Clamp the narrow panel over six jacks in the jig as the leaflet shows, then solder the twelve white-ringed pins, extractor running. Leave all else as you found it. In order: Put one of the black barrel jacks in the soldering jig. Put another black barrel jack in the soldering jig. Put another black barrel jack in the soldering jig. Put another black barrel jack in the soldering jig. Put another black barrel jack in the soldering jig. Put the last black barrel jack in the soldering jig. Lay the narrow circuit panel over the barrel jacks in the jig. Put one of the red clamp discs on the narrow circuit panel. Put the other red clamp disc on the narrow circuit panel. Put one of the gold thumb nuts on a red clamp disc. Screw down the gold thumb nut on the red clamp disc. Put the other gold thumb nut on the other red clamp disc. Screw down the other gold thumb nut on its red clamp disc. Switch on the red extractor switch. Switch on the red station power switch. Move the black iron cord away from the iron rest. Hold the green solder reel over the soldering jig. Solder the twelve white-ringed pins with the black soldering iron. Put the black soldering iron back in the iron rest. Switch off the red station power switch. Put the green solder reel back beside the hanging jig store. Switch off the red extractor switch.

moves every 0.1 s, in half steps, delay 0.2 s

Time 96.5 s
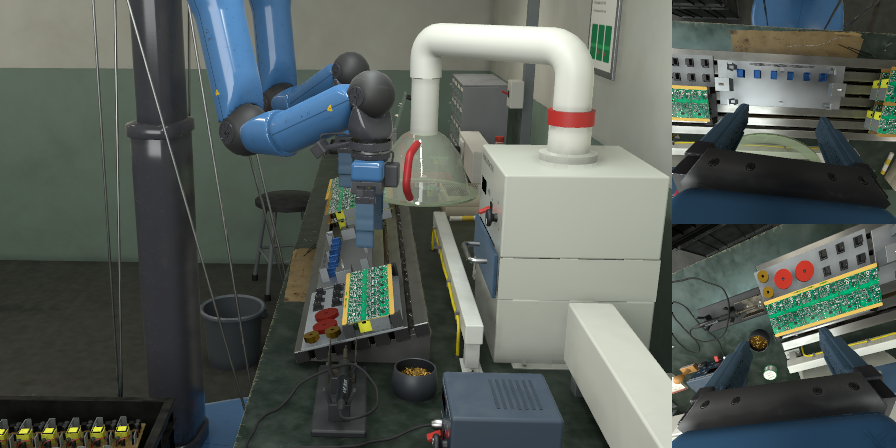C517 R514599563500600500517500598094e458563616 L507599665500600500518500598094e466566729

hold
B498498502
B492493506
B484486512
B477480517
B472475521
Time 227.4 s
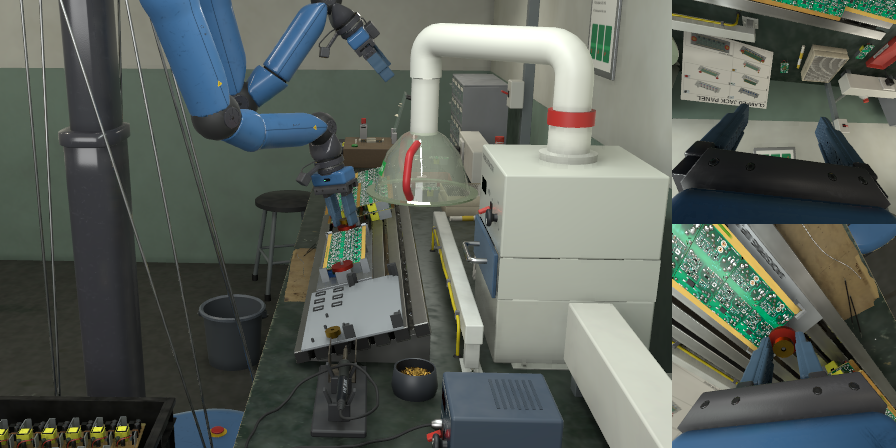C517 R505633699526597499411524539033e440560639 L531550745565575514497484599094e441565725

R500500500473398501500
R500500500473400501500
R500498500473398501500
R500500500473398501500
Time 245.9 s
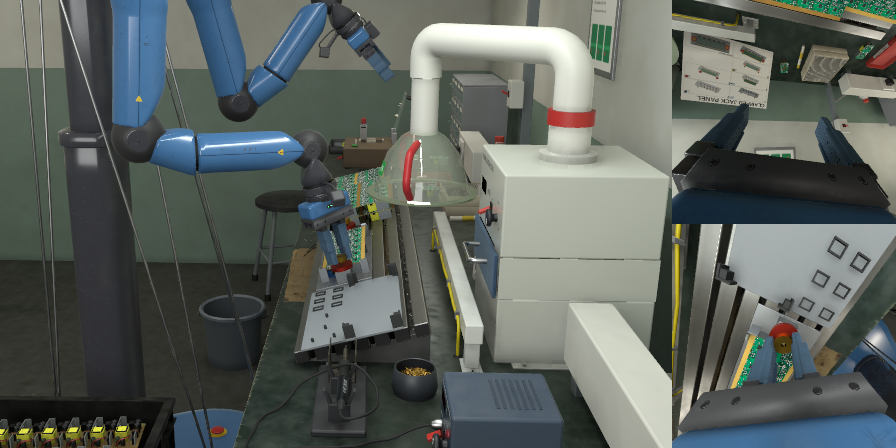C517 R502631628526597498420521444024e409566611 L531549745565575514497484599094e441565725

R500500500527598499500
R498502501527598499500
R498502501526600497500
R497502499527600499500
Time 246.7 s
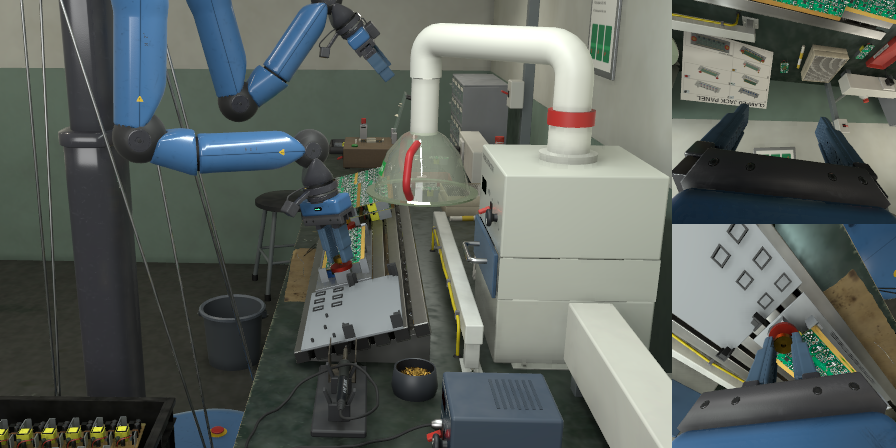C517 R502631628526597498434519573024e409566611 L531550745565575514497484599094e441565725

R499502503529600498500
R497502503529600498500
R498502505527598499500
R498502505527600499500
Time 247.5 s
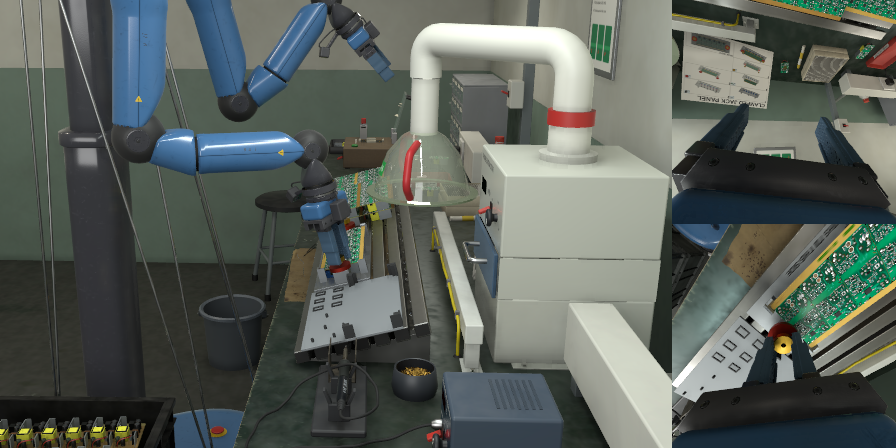C517 R501632627526597498577481561024e409566611 L531549745565575514497484599094e441565725

R503500508529598498500
R503500508528600496500
R505500509528600496500
R505500509528600496500
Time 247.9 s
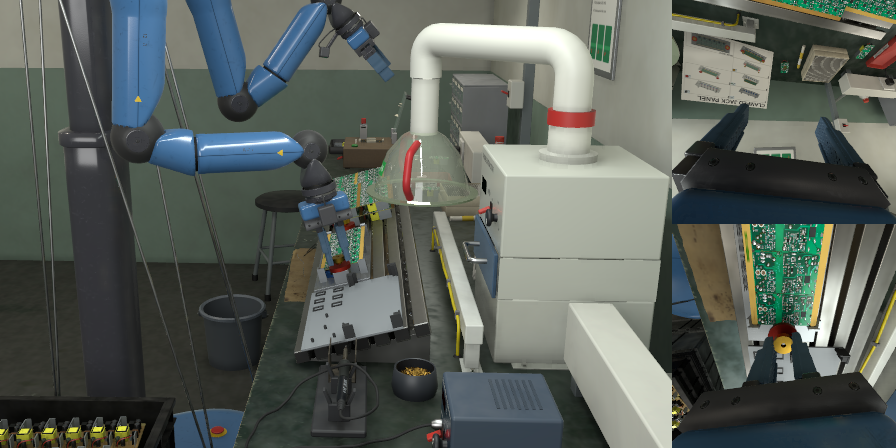C517 R501632627526597498596474487024e409566611 L531549745565575514497484599094e441565725

R507500508528600496500
R507500508526592495500
R509500507518556496500
R509498507508520497500
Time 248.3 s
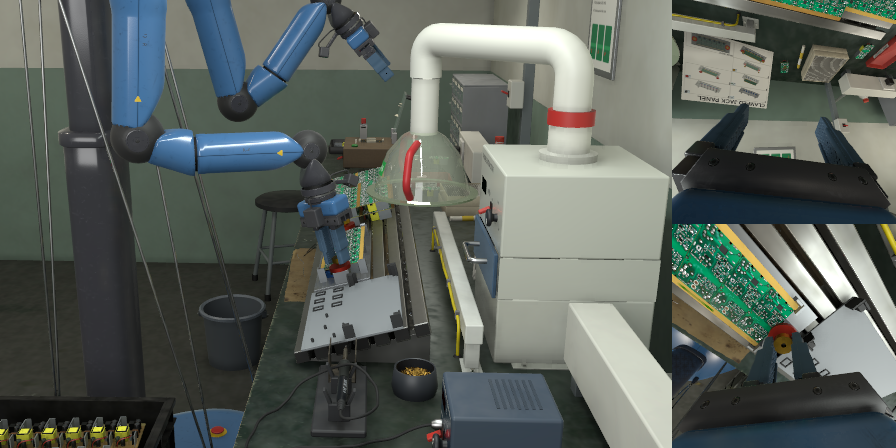C517 R500632627525597498566482427024e409566611 L531549745565575514497484599094e441565725

hold
hold
R501500502500500500500
hold
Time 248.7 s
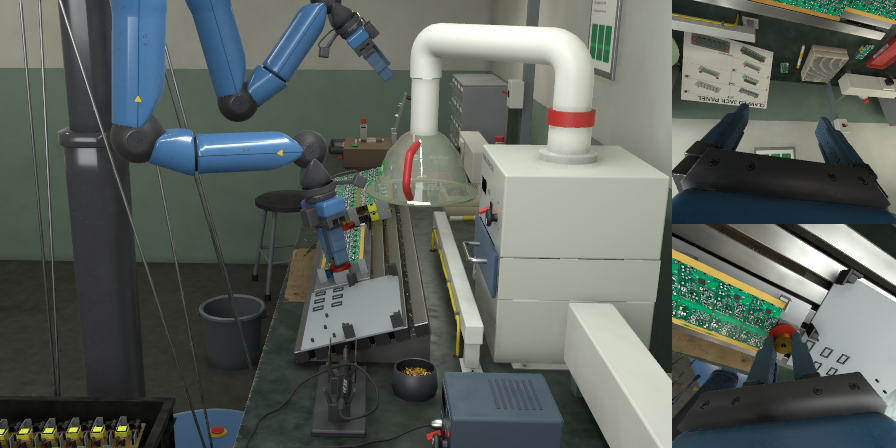C517 R501632628525597498552485416024e409566611 L531549745565575514497484599094e441565725

hold
hold
R500500500500500500500
hold
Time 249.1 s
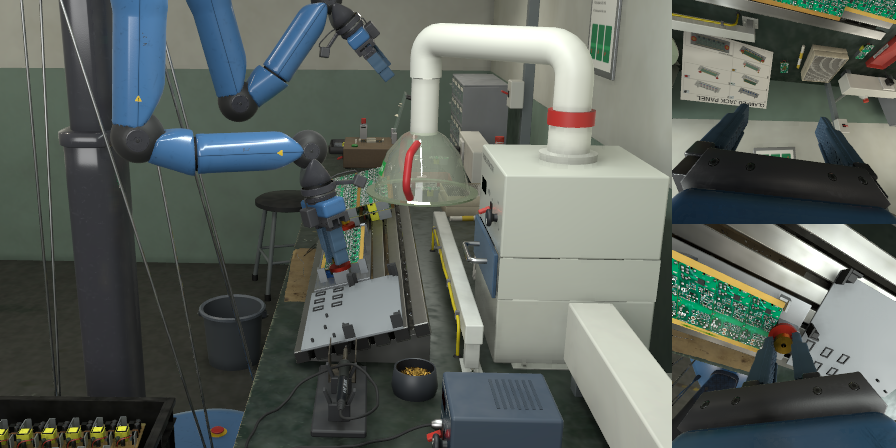C517 R501632628525597498552485416024e409566611 L531550745565575514497484599094e441565725

hold
hold
R500500500500500500510
R500500500500500500509
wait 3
R503498501493472498500
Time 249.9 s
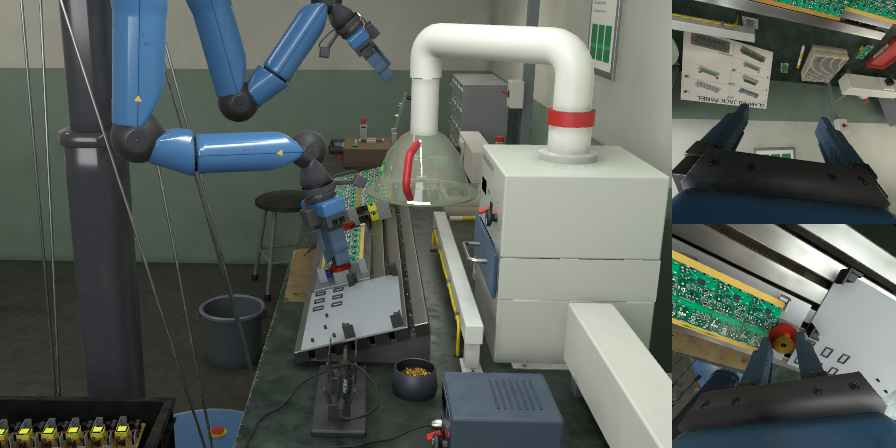C517 R500632628525597498552485416034e408566611 L531550745565575514497484599094e441565725

R506498504482432498500
R506500504477408500500
R504500501475400503500
R502500499473398501500
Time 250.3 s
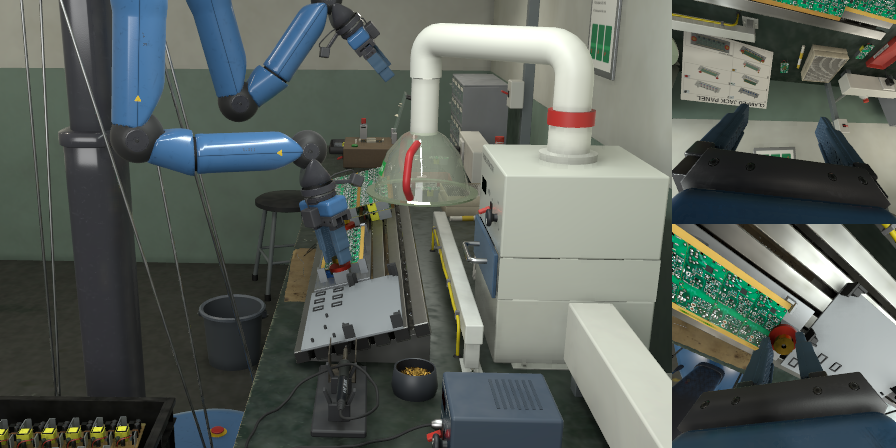C517 R501632628526596498576478439033e409566611 L531550745565575514497484599094e441565725

R500500500473398501500
R498500501473398501500
R498500501473400501500
R498500501471400502500
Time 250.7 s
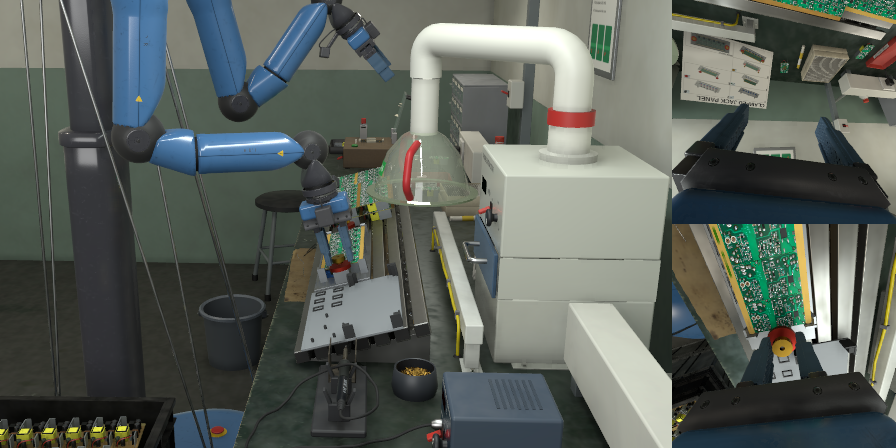C517 R502632628526596499596474514033e409566611 L531550745565575514497484599094e441565725

R500498500471398502500
R502498499473398501500
R500500500473400501500
R500500500473398501500
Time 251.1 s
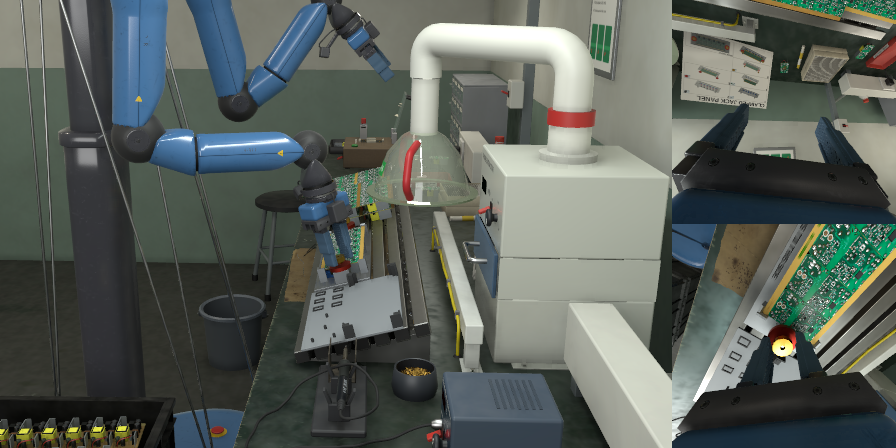C517 R502632628526596499557486581033e409566611 L531550745565575514497484599094e441565725

R500500500471398502500
R500500500471400502500
R498500501473398501500
R499500498474398503500
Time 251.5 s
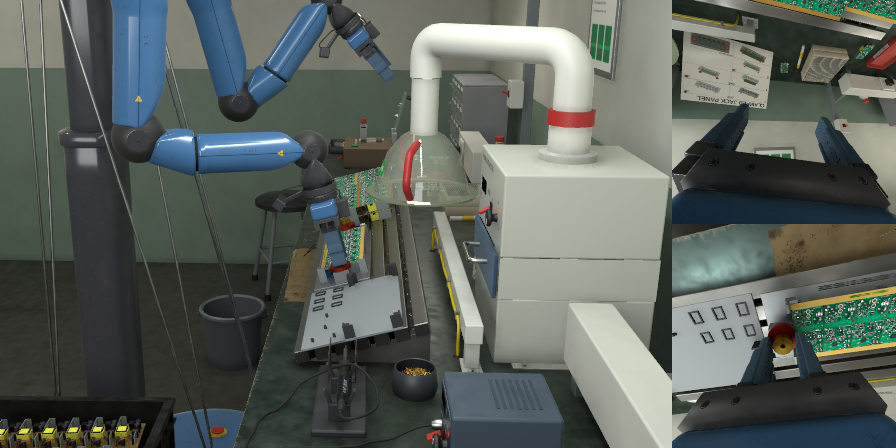C517 R502632628526596499484506599033e409566611 L531550745565575514497484599094e441565725

R499500498471398502500
R500498500473400501500
R500498500473400501500
R500500500473398501500
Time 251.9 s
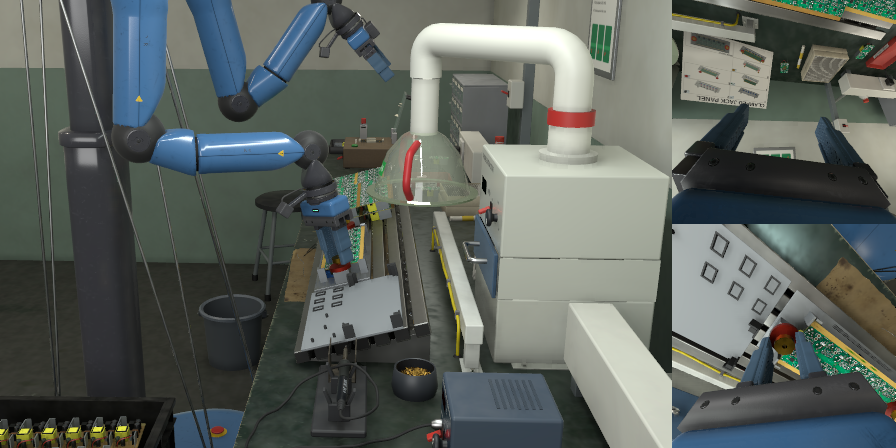C517 R502632628526596499420522556033e409566611 L531550745565575514497484599094e441565725

R500500500473398501500
R500500500473398501500
R500500500471398502500
R500500500471398502500
